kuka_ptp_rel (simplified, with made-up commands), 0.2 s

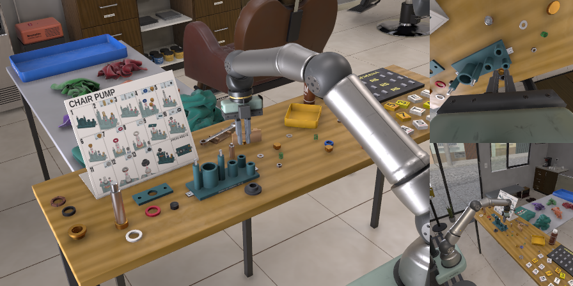R joints -13 47 -14 63 15 80 19, 654 81 118, -16 7 -98, -34 -94 -1, 12. Torso joints 505. Base. Camera -423 766 861, 76 -41 -51, -51 -86 -6

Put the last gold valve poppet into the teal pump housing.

PTP_REL {A1 0.08, A2 -0.52, A3 1.31, A4 2.06, A5 -2.17, A6 -1.37, A7 -7.05}
GRIP(0.0)
